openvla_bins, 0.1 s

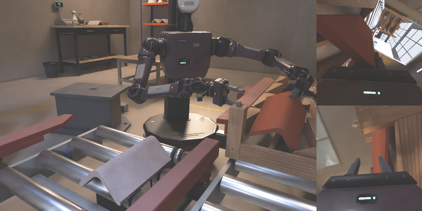R 340 -30 1029, 70 29 -65, 7 88 47, 56. L 546 -23 1036, -65 41 -64, 15 -76 -64, 31. Camera 919, 0 -95 -31

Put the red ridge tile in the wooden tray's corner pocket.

128 128 128 128 128 128 129 125 130 132 122 135 119 0
